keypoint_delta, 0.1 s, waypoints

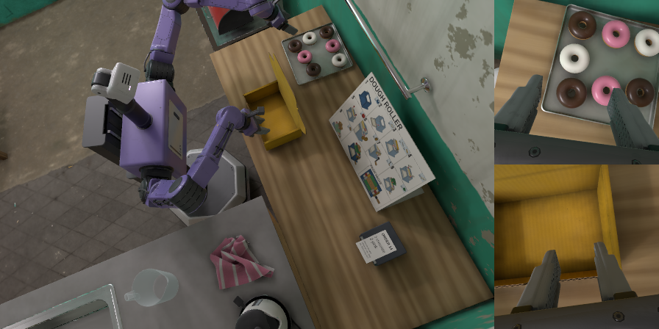R -172 1282 575, 46 87 20, 40 0 -92, 40. L -49 1239 1006, 51 84 19, 35 0 -94, 74. Base. Camera 1410, -17 94 31, 98 18 0

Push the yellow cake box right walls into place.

R497499499501499501502499501 L497498500500500500500500500 B542499474
